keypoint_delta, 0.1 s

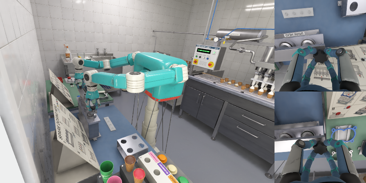R -458 467 1111, 0 100 -1, 32 1 95, 32, tips 0 -23 124, 21 0 123, 0 23 123, -21 0 123. L -250 469 779, 0 100 0, 94 0 -33, 28, tips 0 22 123, 22 0 123, 0 -19 122, -24 0 123. Base. Camera 736, 3 39 92, 100 -8 0

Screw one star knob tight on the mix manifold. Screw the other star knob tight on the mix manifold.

R500499500505501514495501487t500503499i496500499m500496499r504500499 L502499500487499505514499495t500496498i494501498m500505498r506501498
